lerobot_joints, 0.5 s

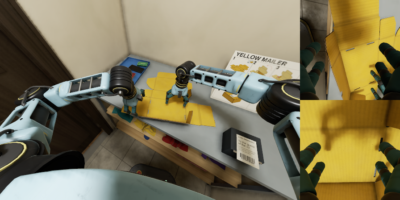R joints 94 14 -107 72 -81 76 -37, 529 -48 869, -1 0 -100, 5 -100 0, 91, tips 19 -54 131, 19 54 131, -19 53 131, -19 -53 131. L joints 62 52 -61 136 -117 101 68, 402 156 948, 32 -1 -95, 94 -11 32, 91, tips 18 53 131, 19 -54 131, -19 -54 131, -19 53 131. Torso joints 665. Base. Head 14 52. Camera 127 19 1359, 60 14 -79, 23 -97 0
{"right_j1.pos": 93.6, "right_j2.pos": 14.5, "right_j3.pos": -107.2, "right_j4.pos": 72.4, "right_j5.pos": -81.1, "right_j6.pos": 76.0, "right_j7.pos": -36.8, "right_grip.pos": 82, "right_thumb_x.pos": 18.5, "right_thumb_y.pos": -53.8, "right_thumb_z.pos": 131.3, "right_index_x.pos": 18.6, "right_index_y.pos": 53.8, "right_index_z.pos": 131.3, "right_middle_x.pos": -18.6, "right_middle_y.pos": 53.1, "right_middle_z.pos": 131.2, "right_ring_x.pos": -18.6, "right_ring_y.pos": -53.0, "right_ring_z.pos": 131.1, "left_j1.pos": 61.6, "left_j2.pos": 52.2, "left_j3.pos": -60.9, "left_j4.pos": 136.1, "left_j5.pos": -116.8, "left_j6.pos": 101.4, "left_j7.pos": 67.7, "left_grip.pos": 81, "left_thumb_x.pos": 18.3, "left_thumb_y.pos": 53.2, "left_thumb_z.pos": 131.1, "left_index_x.pos": 18.6, "left_index_y.pos": -53.6, "left_index_z.pos": 131.0, "left_middle_x.pos": -18.6, "left_middle_y.pos": -53.6, "left_middle_z.pos": 131.1, "left_ring_x.pos": -18.6, "left_ring_y.pos": 53.3, "left_ring_z.pos": 130.8, "t1.pos": 665.5, "forward.pos": 0.0, "left.pos": 0.0, "turn_left.pos": 0.0, "pan.pos": 13.5, "tilt.pos": 51.8}

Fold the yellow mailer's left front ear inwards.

{"right_j1.pos": 89.5, "right_j2.pos": 13.0, "right_j3.pos": -109.3, "right_j4.pos": 69.7, "right_j5.pos": -83.3, "right_j6.pos": 71.9, "right_j7.pos": -37.5, "right_grip.pos": 82, "right_thumb_x.pos": 18.6, "right_thumb_y.pos": -53.8, "right_thumb_z.pos": 131.4, "right_index_x.pos": 18.6, "right_index_y.pos": 53.8, "right_index_z.pos": 131.2, "right_middle_x.pos": -18.6, "right_middle_y.pos": 53.6, "right_middle_z.pos": 131.3, "right_ring_x.pos": -18.6, "right_ring_y.pos": -52.9, "right_ring_z.pos": 131.1, "left_j1.pos": 52.7, "left_j2.pos": 57.2, "left_j3.pos": -66.2, "left_j4.pos": 136.3, "left_j5.pos": -130.8, "left_j6.pos": 92.7, "left_j7.pos": 75.0, "left_grip.pos": 81, "left_thumb_x.pos": 19.2, "left_thumb_y.pos": 53.2, "left_thumb_z.pos": 131.1, "left_index_x.pos": 18.6, "left_index_y.pos": -53.9, "left_index_z.pos": 131.0, "left_middle_x.pos": -18.6, "left_middle_y.pos": -53.3, "left_middle_z.pos": 131.1, "left_ring_x.pos": -18.6, "left_ring_y.pos": 53.4, "left_ring_z.pos": 130.5, "t1.pos": 665.2, "forward.pos": 0.0, "left.pos": 0.0, "turn_left.pos": 0.0, "pan.pos": 13.5, "tilt.pos": 51.8}
